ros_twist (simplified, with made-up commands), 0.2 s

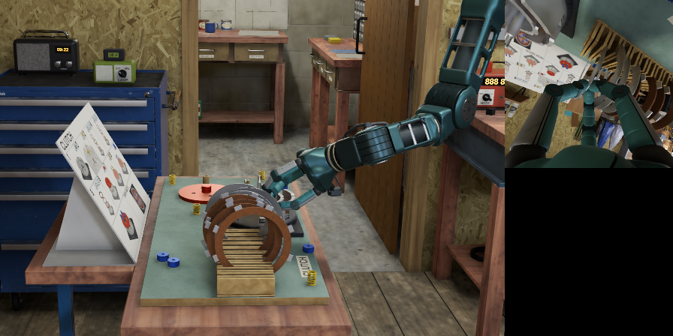R 565 230 127, 83 6 -56, -7 100 1, 0, tips 0 -9 152, 5 3 151, -6 3 149. Base. Camera 582 1654 597, 1 -96 -27, -100 -2 2

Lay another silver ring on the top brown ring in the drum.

twist: {linear: {x: 0.000, y: 0.000, z: 0.000}, angular: {x: 0.00, y: 0.00, z: 0.00}}
gripper: {position: 0.038}
thumb: {thumb_x: 0.000, thumb_y: 0.000, thumb_z: 0.000}
index: {index_x: 0.003, index_y: 0.001, index_z: 0.011}
middle: {middle_x: -0.001, middle_y: 0.000, middle_z: 0.000}
cmd_vel: {linear: {x: 0.000, y: 0.000}, angular: {z: 0.00}}
